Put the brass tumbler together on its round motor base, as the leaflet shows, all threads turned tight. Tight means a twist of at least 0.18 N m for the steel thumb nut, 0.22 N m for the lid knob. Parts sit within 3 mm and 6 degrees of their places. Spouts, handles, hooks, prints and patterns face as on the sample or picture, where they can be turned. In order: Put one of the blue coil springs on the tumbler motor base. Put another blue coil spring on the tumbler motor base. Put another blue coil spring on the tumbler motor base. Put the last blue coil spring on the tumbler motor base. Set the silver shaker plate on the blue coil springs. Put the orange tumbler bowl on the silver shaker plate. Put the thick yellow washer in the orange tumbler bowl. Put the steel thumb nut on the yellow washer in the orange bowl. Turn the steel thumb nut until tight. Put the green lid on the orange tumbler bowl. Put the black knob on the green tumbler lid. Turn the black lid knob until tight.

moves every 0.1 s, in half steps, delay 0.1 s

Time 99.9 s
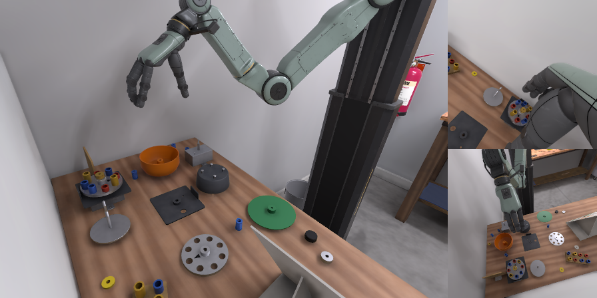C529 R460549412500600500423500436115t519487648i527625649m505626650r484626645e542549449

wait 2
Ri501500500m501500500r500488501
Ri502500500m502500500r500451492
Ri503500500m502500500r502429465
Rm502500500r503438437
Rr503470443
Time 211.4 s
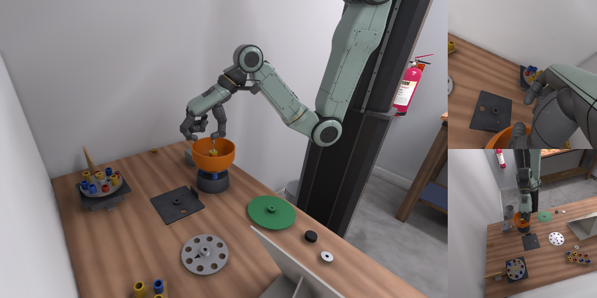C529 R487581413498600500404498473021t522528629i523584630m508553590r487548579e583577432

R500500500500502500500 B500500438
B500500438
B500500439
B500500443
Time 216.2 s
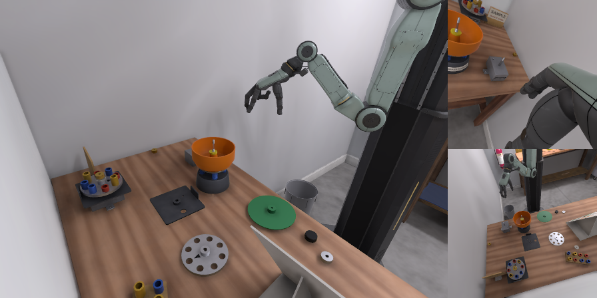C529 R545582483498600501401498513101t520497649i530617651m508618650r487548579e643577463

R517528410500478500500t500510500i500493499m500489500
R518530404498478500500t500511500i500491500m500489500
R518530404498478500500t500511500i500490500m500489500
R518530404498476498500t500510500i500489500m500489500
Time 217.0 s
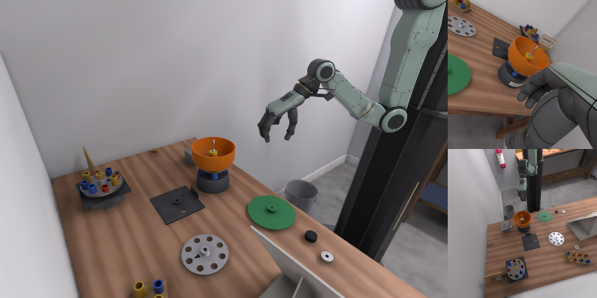C529 R553595441499600501402499479052t520521649i531594650m508590650r487548579e658577464

R518530402498476500500t500502500i500495500
R518530402498478498500i500498500m500499500
R518530400498478498500t500505499i500496499m500498499r500500498
R518530400498476500500t500502500i500499500m500499500r500500501
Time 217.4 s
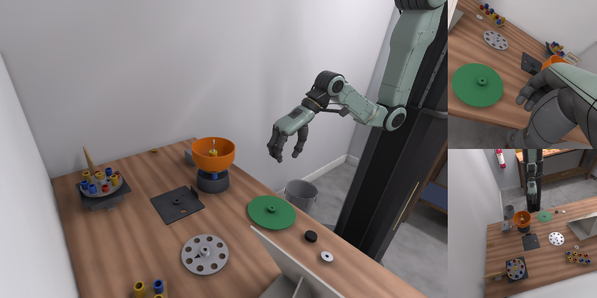C529 R557601420499600501407500462045t520524649i531588650m508588650r487548579e657577466

R518530402496476501500r500500501
R518530402496476499500
R518530402498476498500
R518530400498476498500
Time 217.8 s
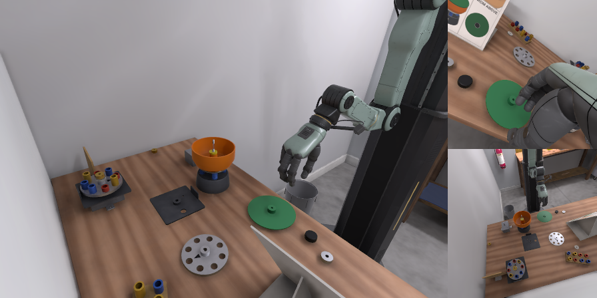C529 R561607401499600501415500448042t520525649i531587650m508586650r487548580e653577465

R518530400498476498500
R516528400498478500500
R518528400498478500500
R518528402498476498500
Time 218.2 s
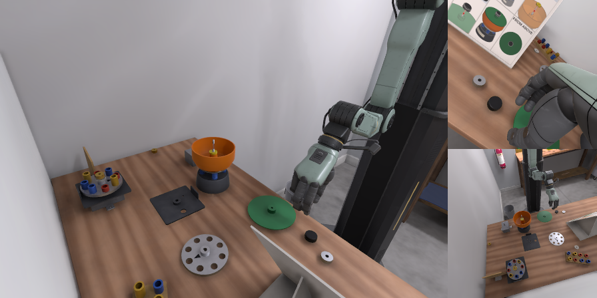C529 R566615376499600501427500432042t520525649i531587650m508586650r487548580e643577458

R517528406498476498500
R513526411498480500500
R511520431498484500500
R507512456498490498500
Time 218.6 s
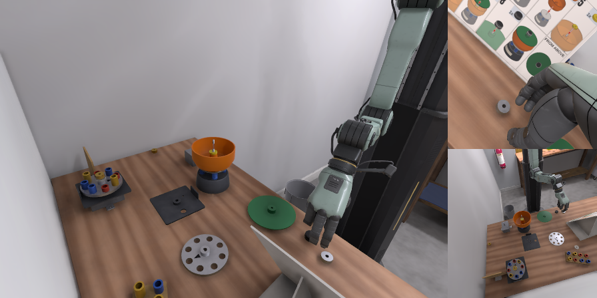C529 R569621358500600501438501422042t520525649i531587650m508586650r487548580e638576450

R504504477
R501500494498498500500
hold
hold
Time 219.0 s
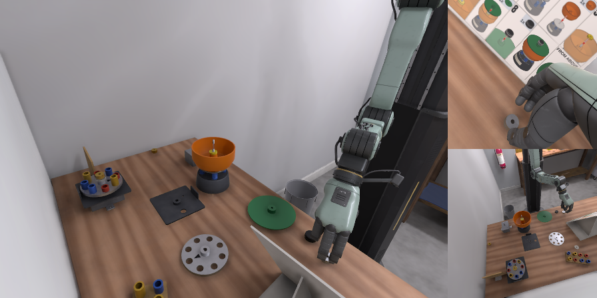C529 R570622352500600501442501419042t520525649i531587650m508586650r487548580e635576447

R498508498
R498518498
R498526500
R498528500
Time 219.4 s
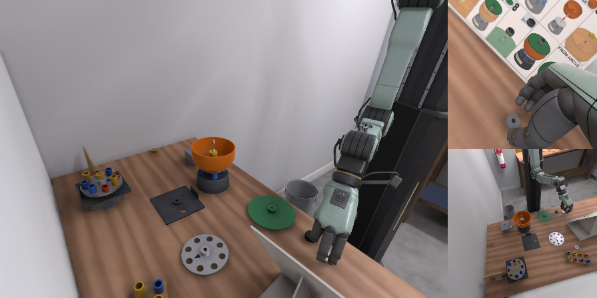C529 R570624351500600500442500419042t520525649i531587650m508586650r487548580e635576447

R498524500
R500516500
hold
R500502500
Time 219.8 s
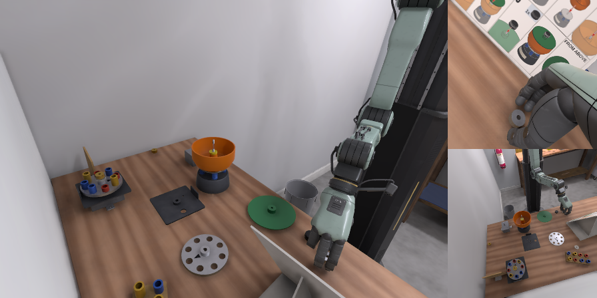C529 R570630351500600500442500419042t520525649i531587650m508586650r487548580e636576447

R500500500
hold
Rt500502500i500497500m500498500
Rt500506500i500494500m500495500
Ri500494500
Rt500505500i500494500m500495500
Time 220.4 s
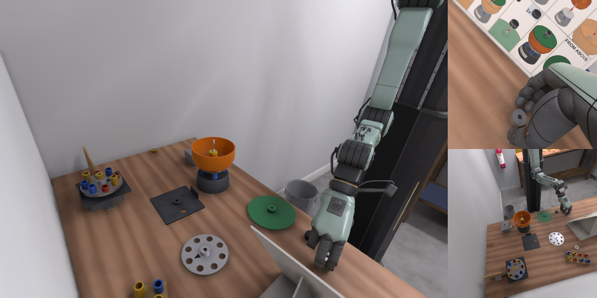C529 R570630351500600500442500419035t520529649i531583650m508583650r487548580e636576447

Rt500505500i500494500m500495500
Rt500505500i500494500m500495500
Rt500505500i500494500m500495500
Rt500500499i500498500m500495500
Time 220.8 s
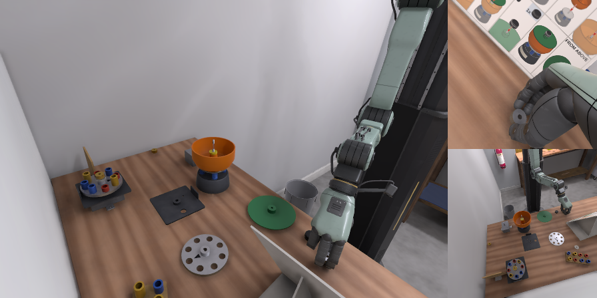C529 R570630351500600500442500419024t520534649i531577651m508577650r487548580e636576447

Rt500502499i500497499m500499500
Rt500508498i499495499m500498499r500500499
Rt501515497i499494498m500497498r500500496
Rt501516496i499493498m500495498
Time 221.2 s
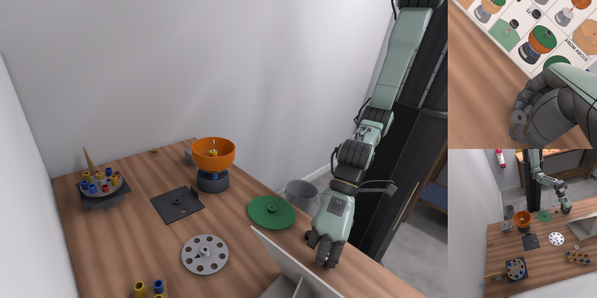C529 R570630351500600500442500419023t520533649i531575650m508576650r487548580e636576447

R500498500t502515496i499492497m500494497r500500496
R500486500r500500497
R496470503500498500500r500500497
R485456517500494500500r500500497
